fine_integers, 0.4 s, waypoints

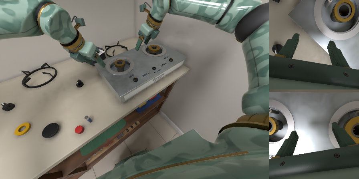R 633 -261 150, 35 20 -91, 49 -87 0, 78. L 575 5 142, 29 -28 -92, -68 -73 0, 66. Base. Camera 177 -29 407, 55 -23 -80, -38 -93 0
63295,-26096,14988,-28772,-7526,-6114,7800,57496,531,14212,27292,-10791,5713,6607,0,0,0

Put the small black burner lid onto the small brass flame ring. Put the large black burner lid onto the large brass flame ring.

60214,-16717,14840,-28705,-7603,-6011,7800,55240,10327,14745,25470,-13793,5221,6607,-7,-2,-5
